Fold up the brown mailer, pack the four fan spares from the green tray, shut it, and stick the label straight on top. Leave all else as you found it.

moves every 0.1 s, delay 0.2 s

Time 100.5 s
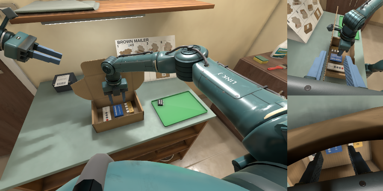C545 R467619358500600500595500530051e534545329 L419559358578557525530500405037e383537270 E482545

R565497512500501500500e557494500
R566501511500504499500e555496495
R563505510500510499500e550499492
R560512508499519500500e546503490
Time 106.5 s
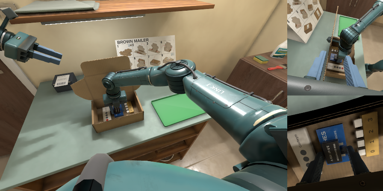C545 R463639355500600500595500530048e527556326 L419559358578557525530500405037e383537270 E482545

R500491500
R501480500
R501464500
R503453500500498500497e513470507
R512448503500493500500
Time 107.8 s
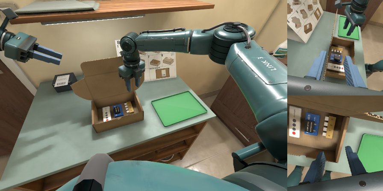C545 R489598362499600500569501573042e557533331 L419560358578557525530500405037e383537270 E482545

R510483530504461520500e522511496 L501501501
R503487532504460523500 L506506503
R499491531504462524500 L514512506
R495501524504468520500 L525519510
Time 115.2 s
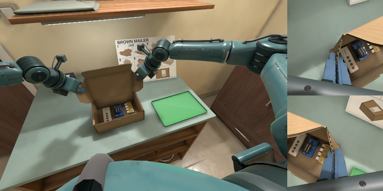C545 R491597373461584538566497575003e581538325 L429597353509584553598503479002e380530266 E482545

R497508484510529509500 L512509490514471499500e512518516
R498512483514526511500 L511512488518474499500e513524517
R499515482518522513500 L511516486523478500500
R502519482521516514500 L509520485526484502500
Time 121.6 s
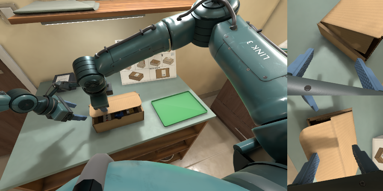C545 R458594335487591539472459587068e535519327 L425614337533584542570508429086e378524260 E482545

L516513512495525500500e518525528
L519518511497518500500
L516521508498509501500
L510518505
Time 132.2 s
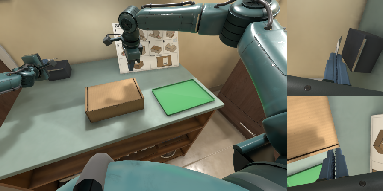C545 R484580373493597522470477592004e556521329 L371581394472521594506598480000e386541274 E482545

hold
hold
hold
R500499499
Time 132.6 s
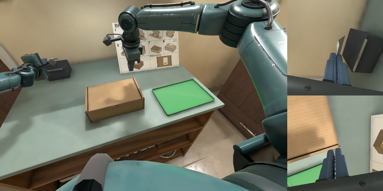C545 R484580373493597522470477592004e556521329 L371581394472521594506598480000e386541273 E482545

hold
hold
hold
L507500495
L515500489
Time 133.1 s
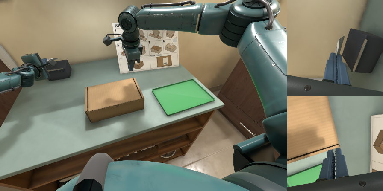C545 R484580373493597522470477592004e556520328 L371581394472521594506598480000e386541273 E482545

L527499480499499500500
L537499473498499500500e491482489
L543499469e492483489
L546500467498500499500e494486491
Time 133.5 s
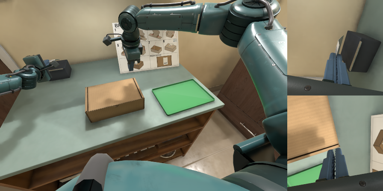C545 R484580373493597522470477592004e556521328 L379580388472522593507598479000e383536269 E482545

L547500466e496489493
L548500466498500500500e499491497
L547500466e502493501
L547500467498499499500
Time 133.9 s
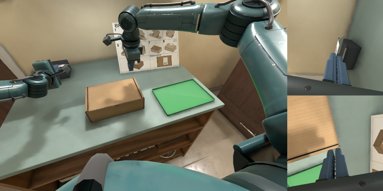C545 R484580373493597522470477592004e556520328 L396580376472524593507597477000e381531266 E482545

L547500467
L548499467498500500500
L548500466498500500500e515497516
L548499468e519498520
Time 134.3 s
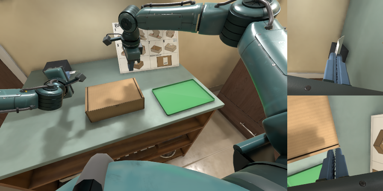C545 R484580373493597522470477592004e556520328 L416580361471526592508596475000e382529267 E482545

L551500473499500499500e525502525
L552501479e532506529
L554502489e539508532
R499500499 L556503496e544510532
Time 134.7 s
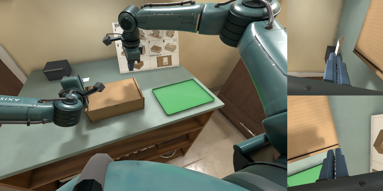C545 R484580373493597522470477592004e556520328 L436579348471528591508596473000e389529275 E482545

R493502498 L552504502e545511528
R484504495 L544506503
R471507491 L532508504
R461512487 L521510504
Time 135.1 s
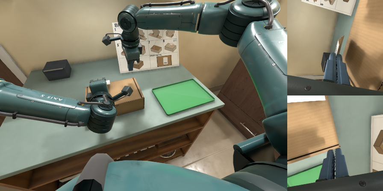C545 R483580372493597522470477592004e555520328 L459580345471529591509596473000e407533288 E482545

R459518487e464508499 L511512502500500500500
R463523488e466510498 L505514500
R472525490e473511498 L502515498
R482524494 L502515497
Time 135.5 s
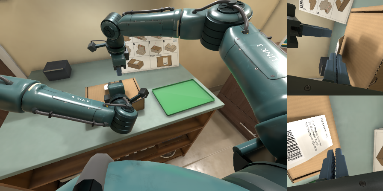C545 R467587367493597522470477592004e539524329 L469585346471529591509596473000e417539293 E482545

R492520498 L502515496
R497515499 L501514497
R500510500 L500511497
R500506500 L500507498e504501501
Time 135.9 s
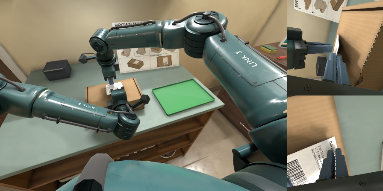C545 R460595365493597522470477592004e534528328 L470591345471529591509596473000e419542293 E482545

L500503499e503498501
R500503500 L500501500e500500500
R500503500500501500500 Le500500500
hold
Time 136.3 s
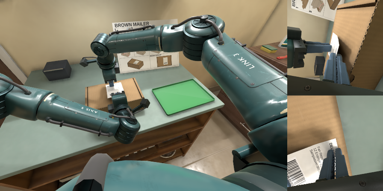C545 R460597365493597523470476592004e534529329 L470594345471528591509596473000e420543293 E482545

R500503500500500500500
L500499500499500500512
L500498500
R500502500 L500497500
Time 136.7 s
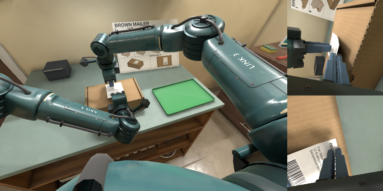C545 R460597365493597523471476593004e534529329 L470594345471529591509596473000e420543293 E482545

L502497495
L503497490
L506499481
L509502474
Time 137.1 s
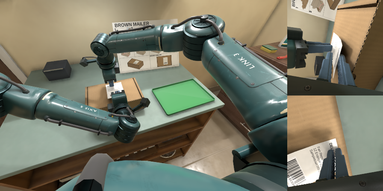C545 R460597365493597523470476593004e534529329 L470593344471529591509596472012e419542293 E482545

L509510473501500500500
L507517478502499501500
L503521490503500501500
L500520501
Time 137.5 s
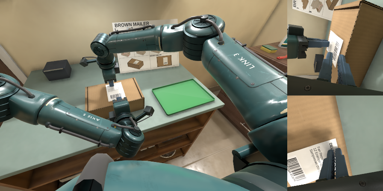C545 R460597365493597523470476592004e534529329 L473594334471529591509596472012e422546294 E482545

L498514506501500500500
L498506506e503501500
Le501498500
hold
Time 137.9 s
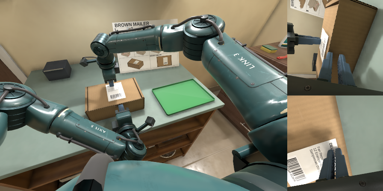C545 R460597365493597523470476592004e534529329 L474602333471526592508597475012e425551294 E482545

hold
hold
R502503495498500499500
R504503489496500499500
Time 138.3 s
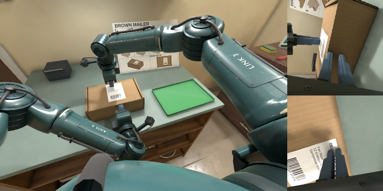C545 R460598365493597523470476592004e534529329 L474603333471526592508597475012e425552294 E482545

R506504481494500498500
R508504475492500498500
R509505472491500497500
R509505471491500497500 L499500502
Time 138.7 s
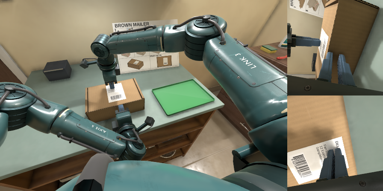C545 R461598360494598518470481594003e535529329 L474603333471526592508597475012e425551294 E482545

R509504471492500497500e505499501
R509504472493500498500e507498501
R509503473495500498500e509495500
R508500476
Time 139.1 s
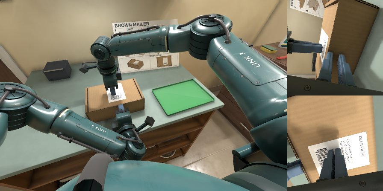C545 R465599349498600507470492595003e538529329 L474602333471526592508597475012e425551294 E482545

R506492487
R503483503500500501500
R501483525503500502500
R500488543507500502500
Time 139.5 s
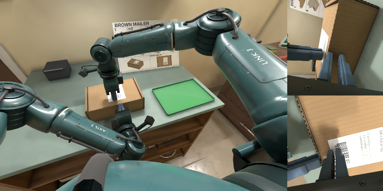C545 R468596342499600504470496595004e541526329 L474602333471526592508597475012e425551294 E482545

R501496552510500503500e500500500
R501502551511500503500
R502509539510500503500
R502514524507500502500
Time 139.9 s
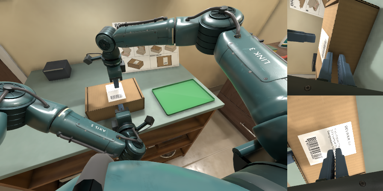C545 R468593359495599515470485594004e542525329 L474602333471526592508597475012e425551294 E482545

R502513509503500501500
R502509497500500500500
R504505487497500499500
R507504478493500498500
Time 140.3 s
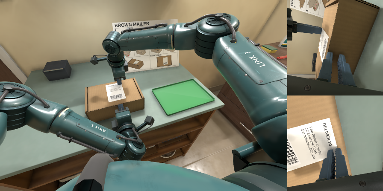C545 R469598367493597522470477593003e542529330 L474602333471526592508597475012e425551294 E482545

R508504474491500497500
R509504472491500497500e506497500
R509504472492500497500
R509504472492500498500
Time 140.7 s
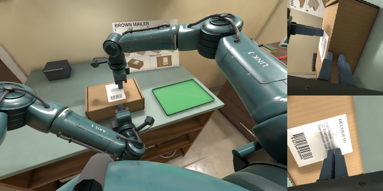C545 R472598358496599512470487594003e545528330 L474602333471526592508597476013e425551294 E482545

R509504473494500498500
R508504473495500499500
R507503477497500499500
R505503483
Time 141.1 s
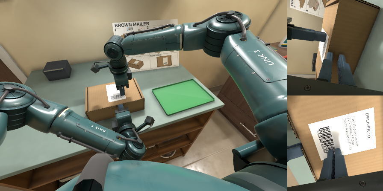C545 R476599347498600505470495595003e549528330 L474602333471526592508597476013e425551294 E482545

R503503491
hold
hold
hold
